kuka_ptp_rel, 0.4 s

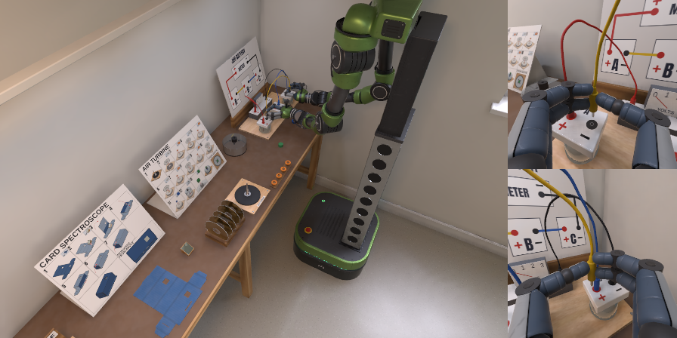R joints 4 -19 84 -40 28 121, 519 -275 982, 89 -45 0, -45 -89 9, 4, tips 0 -12 127, 12 9 130, -12 9 130. L joints -50 8 51 56 43 42, 547 -31 956, 91 41 0, 41 -91 -7, 4, tips 0 13 127, 12 -8 130, -12 -9 131. Torso joints 793. Base. Camera -160 1328 2138, 34 -59 -73, -87 -48 -2

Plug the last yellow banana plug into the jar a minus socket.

R: PTP_REL {A1 0.54, A2 0.02, A3 0.06, A4 -1.96, A5 0.50, A6 1.74}
R: GRIP(0.0)
L: PTP_REL {A1 0.10, A2 0.20, A3 -0.59, A4 -0.44, A5 0.15, A6 0.54}
L: GRIP(0.0)
